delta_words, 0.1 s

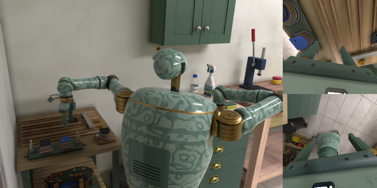R 428 628 1241, 0 100 0, 87 0 -49, 110. L -391 604 1241, 0 100 -2, 13 2 99, 67. Base. Camera 1564, 1 33 94, 100 -2 0

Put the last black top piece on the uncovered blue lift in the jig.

R right 0 tipaway 0 L left 7 down 10 away 56 cw 16 B500500500
